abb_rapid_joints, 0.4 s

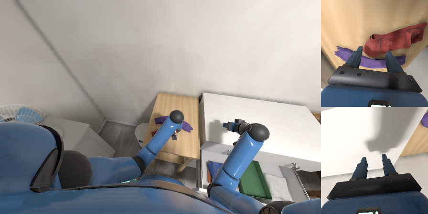R joints 23 5 129 13 -101 -16, 507 -343 456, 59 0 -81, 1 100 0, 44. L joints -33 13 107 -8 -111 25, 466 -2 359, 19 3 -98, 7 100 4, 67. Torso joints 697. Base. Head 11 52. Camera 104 15 1054, 61 12 -78, 20 -98 0
T_ROB_R: MoveAbsJ [23.0,5.2,129.5,13.2,-100.6,-16.1], vmax, fine, tool0;
T_ROB_R: g_MoveTo 43.5;
T_ROB_L: MoveAbsJ [-33.0,12.8,107.0,-7.7,-111.5,25.2], vmax, fine, tool0;
T_ROB_L: g_MoveTo 66.9;
Set_torso [697.1];
Set_base [0.0,0.0,0.0];
Set_head [11.5,51.6];

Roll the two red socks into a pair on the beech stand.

T_ROB_L: MoveAbsJ [-33.5,13.5,101.9,-7.6,-109.5,20.8], vmax, fine, tool0;
Set_base [-0.1,0.0,0.0];
